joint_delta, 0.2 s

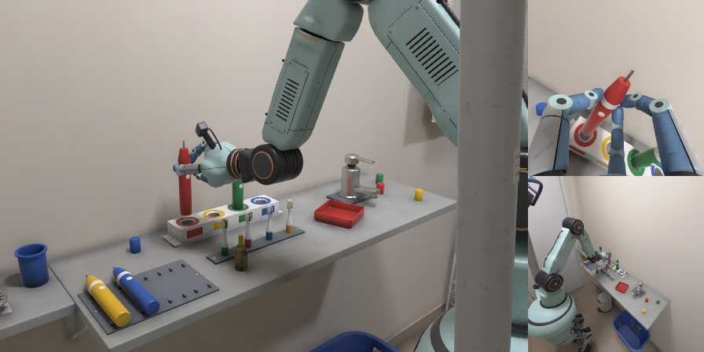R joints -17 28 127 9 -59 86, 589 154 170, 96 16 -23, 16 -99 -2, 20, tips 0 -28 146, 10 9 142, -9 8 142. Torso joints 277. Base. Camera -253 635 466, 73 -60 -31, -63 -78 1

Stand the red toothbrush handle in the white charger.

R496508500514487500484t500524489i502484496m496485497 B500500500
